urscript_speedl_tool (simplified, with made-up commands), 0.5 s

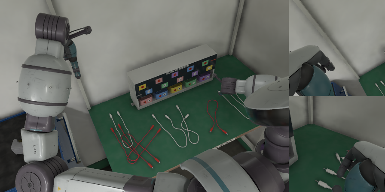R 418 1136 1068, -20 93 30, 83 -1 56, 10, tips 24 36 133, 26 78 135, 8 55 93. L -328 585 743, 0 100 0, 43 0 -90, 84, tips 22 14 152, 22 -126 154, 8 -55 93. Base. Camera 1190, -6 73 68, 100 8 0

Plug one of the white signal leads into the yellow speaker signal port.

right: speedl(in_tool([-0.004, 0.008, 0.032, -0.12, -0.09, 0.12]), a=5)
right: rq_move(241)
right: set_thumb([0.000, 0.007, 0.000])
right: set_index([-0.001, -0.002, 0.000])
right: set_middle([0.000, 0.001, 0.001])
left: speedl(in_tool([0.000, 0.000, 0.000, 0.00, 0.00, 0.00]), a=5)
left: rq_move(76)
left: set_thumb([0.000, 0.000, 0.000])
left: set_index([0.000, 0.000, 0.000])
left: set_middle([0.000, 0.000, 0.000])
set_base([0.000, 0.000, 0.000])
